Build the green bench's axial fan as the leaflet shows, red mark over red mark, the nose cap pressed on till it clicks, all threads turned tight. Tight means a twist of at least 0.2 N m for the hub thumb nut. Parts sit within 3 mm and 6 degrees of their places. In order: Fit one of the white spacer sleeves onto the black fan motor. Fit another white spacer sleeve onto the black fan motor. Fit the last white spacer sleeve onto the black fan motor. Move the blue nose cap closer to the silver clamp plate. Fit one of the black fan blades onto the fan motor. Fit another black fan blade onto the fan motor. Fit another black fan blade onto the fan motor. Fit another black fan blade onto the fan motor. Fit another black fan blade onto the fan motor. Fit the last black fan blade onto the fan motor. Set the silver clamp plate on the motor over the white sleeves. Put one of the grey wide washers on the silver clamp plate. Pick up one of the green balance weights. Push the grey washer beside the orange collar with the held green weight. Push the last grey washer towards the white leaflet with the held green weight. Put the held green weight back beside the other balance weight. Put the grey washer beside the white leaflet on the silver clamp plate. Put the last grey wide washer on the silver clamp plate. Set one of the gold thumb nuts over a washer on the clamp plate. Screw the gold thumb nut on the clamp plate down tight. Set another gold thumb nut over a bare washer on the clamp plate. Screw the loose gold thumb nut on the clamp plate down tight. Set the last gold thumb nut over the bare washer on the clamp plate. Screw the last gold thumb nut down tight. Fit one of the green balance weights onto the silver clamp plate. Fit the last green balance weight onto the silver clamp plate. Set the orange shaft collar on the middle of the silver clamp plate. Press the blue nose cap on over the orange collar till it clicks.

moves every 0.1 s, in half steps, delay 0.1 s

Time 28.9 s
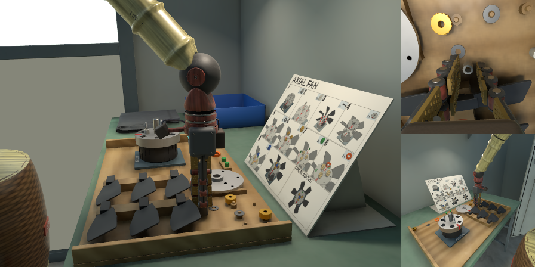C516 R497590418500600500506500400025e420451432

hold
hold
hold
hold
hold
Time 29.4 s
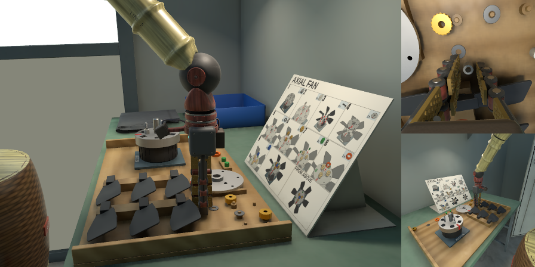C516 R497590418500600500506500400019e420451432

hold
hold
hold
hold
R498476502
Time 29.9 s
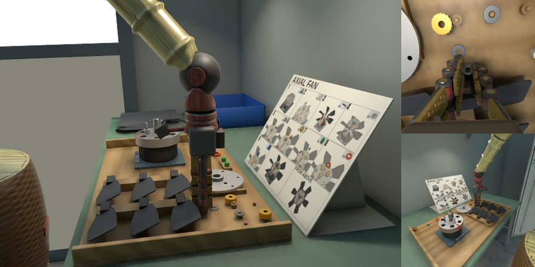C516 R497590418500600500506500400013e420451432

R498452502
R495426512
R488418529500498500500
R480430560500494500500
